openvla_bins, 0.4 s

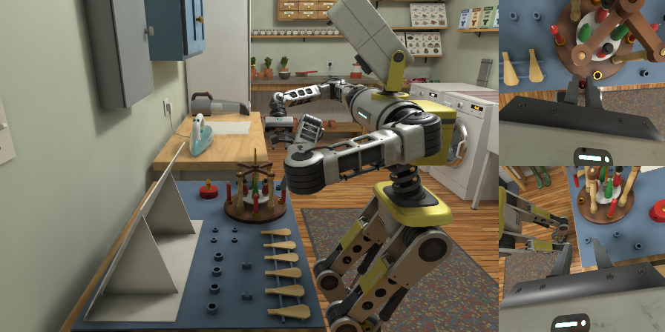R 118 -78 1332, 1 91 -41, -100 1 -1, 39. L 111 59 1098, -33 85 41, 25 -34 91, 12. Base. Camera 562, 0 -94 -35

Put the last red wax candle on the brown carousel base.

128 128 128 128 128 128 90 126 119 158 128 128 128 0 128 128 128
